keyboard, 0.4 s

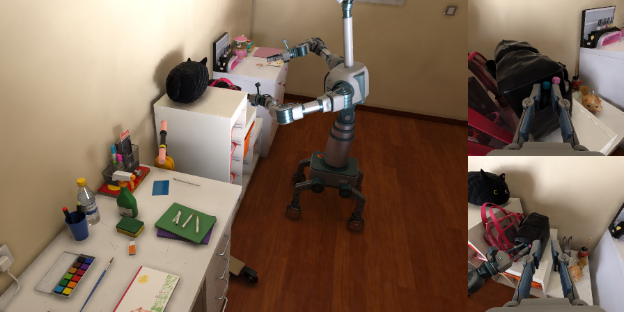R 262 767 2208, -96 29 -2, -2 0 100, 19. L 93 973 2085, -73 11 67, 68 20 71, 19. Base. Camera 1053, 2 58 82, 100 -4 0

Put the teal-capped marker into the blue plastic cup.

L> a2 f1 w2 x10
